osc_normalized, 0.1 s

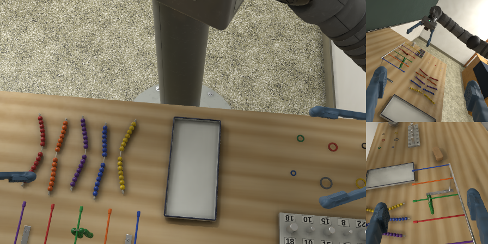R 620 24 247, -33 72 -61, 91 41 0, 124. L 315 421 359, 50 -84 -21, -76 -54 35, 124. Camera 599 323 957, -35 -18 -92, -49 87 1

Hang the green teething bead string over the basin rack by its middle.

done
